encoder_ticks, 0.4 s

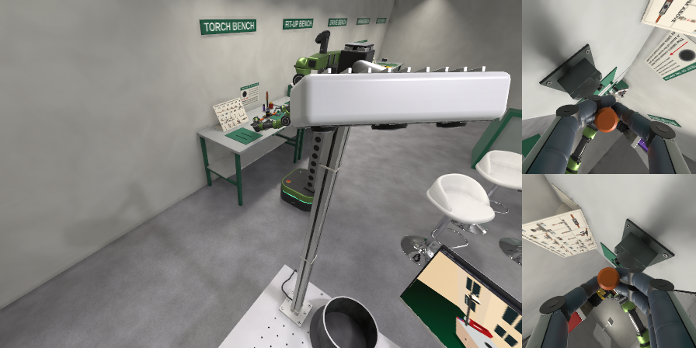R joints 16 8 65 -67 66 -80, 602 -140 904, 36 87 -34, -66 -2 -75, 14, tips 0 -17 145, 12 15 146, -12 14 146. L joints 17 8 64 -66 67 -81, 602 146 903, 38 -87 -32, 65 0 76, 4, tips 0 11 143, 12 0 143, -12 -19 144. Torso joints 686. Base. Camera -917 1910 1866, 52 -62 -59, -76 -65 1
2233,2143,2787,1281,2802,1143,14,0,-17,145,12,15,146,-12,14,146,2240,2145,2773,1300,2811,1125,4,0,11,143,12,0,143,-12,-19,144,686,0,0,2048

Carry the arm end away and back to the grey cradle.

2233,2142,2790,1282,2801,1142,0,0,10,132,12,-18,126,-12,-7,136,2240,2144,2775,1302,2809,1126,0,0,-9,133,12,2,142,-12,17,124,687,0,0,2048
